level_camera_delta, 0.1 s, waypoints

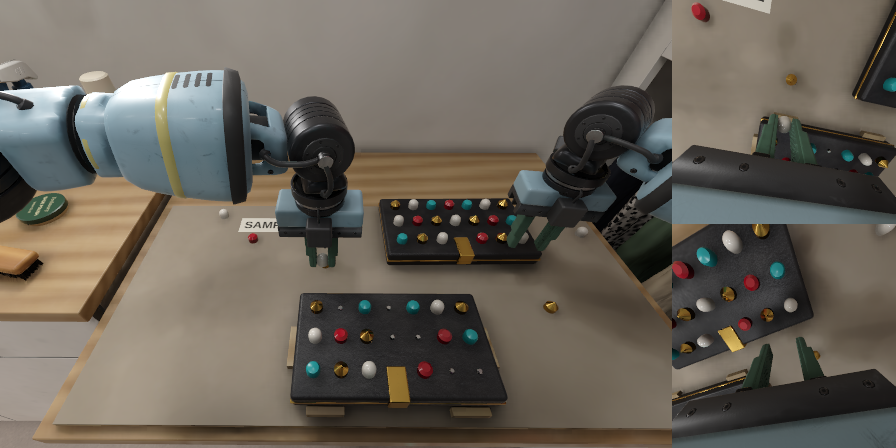R 317 384 335, 0 100 0, 99 0 -15, 34. L -21 383 298, 0 100 0, 100 0 -1, 18. Base. Head 0 46. Camera 477, 0 72 70, 100 0 0

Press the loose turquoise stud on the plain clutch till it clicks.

R587501543500508500500 L513501473499501500482 B500499500 E502500
